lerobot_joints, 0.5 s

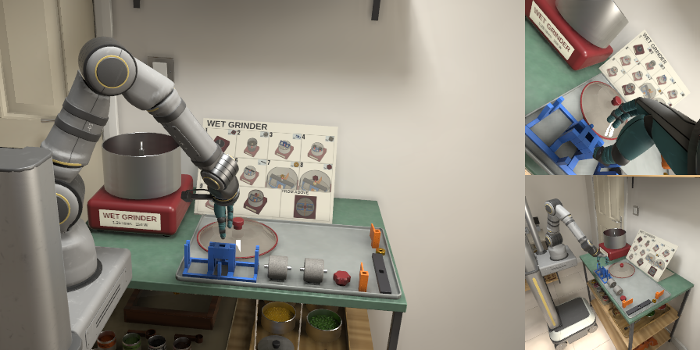R joints 71 17 11 126 63 30 -115, 325 -279 924, 0 -5 -100, 100 -1 0, 42, tips 13 12 104, 20 67 105, 5 67 105. Torso joints 579. Base. Camera -783 -438 1506, 93 6 -37, 8 -100 4
{"j1.pos": 70.8, "j2.pos": 17.3, "j3.pos": 11.2, "j4.pos": 125.9, "j5.pos": 62.9, "j6.pos": 30.3, "j7.pos": -115.3, "grip.pos": 53, "thumb_x.pos": 12.6, "thumb_y.pos": 11.8, "thumb_z.pos": 104.3, "index_x.pos": 19.7, "index_y.pos": 66.9, "index_z.pos": 105.5, "middle_x.pos": 5.1, "middle_y.pos": 67.0, "middle_z.pos": 105.3, "t1.pos": 578.6, "forward.pos": 0.0, "left.pos": 0.0, "turn_left.pos": 0.0}

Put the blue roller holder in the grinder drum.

{"j1.pos": 72.8, "j2.pos": 25.7, "j3.pos": 13.1, "j4.pos": 124.9, "j5.pos": 69.5, "j6.pos": 28.1, "j7.pos": -124.7, "grip.pos": 53, "thumb_x.pos": 12.6, "thumb_y.pos": 11.5, "thumb_z.pos": 104.5, "index_x.pos": 19.8, "index_y.pos": 66.7, "index_z.pos": 105.5, "middle_x.pos": 5.1, "middle_y.pos": 67.0, "middle_z.pos": 105.3, "t1.pos": 578.6, "forward.pos": 0.0, "left.pos": 0.1, "turn_left.pos": 0.0}
